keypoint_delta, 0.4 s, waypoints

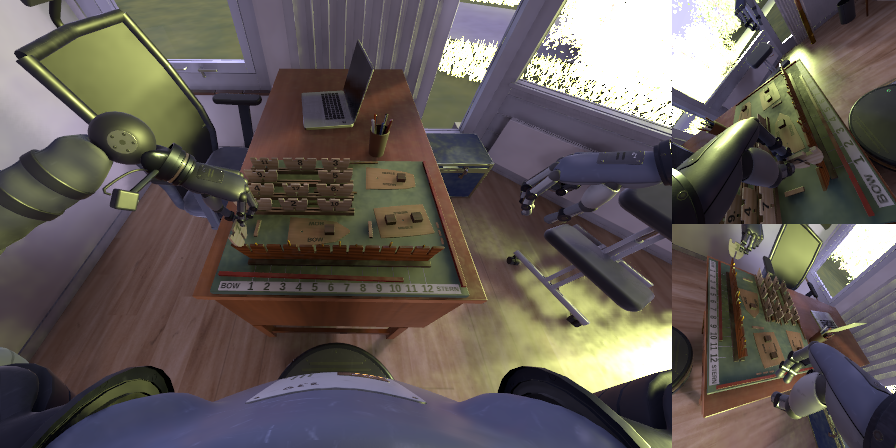R 369 317 250, 0 100 0, -76 0 66, 20, tips 15 29 125, 24 64 125, 6 64 125, -10 40 66, -21 39 60. L -209 394 291, -1 100 -1, -99 -1 -14, 0, tips 15 -37 125, 24 -50 126, 7 -54 125, -10 -43 56, -22 -41 51. Base. Head 0 54. Camera 568, 0 82 58, 100 0 0

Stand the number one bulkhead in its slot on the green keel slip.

R500500500497500503503500497t500500500i500500500m500500500r500500500l500500500 L501512500504501500495501500t505483494i499504498m499506497r500500500l500500500 B500500500
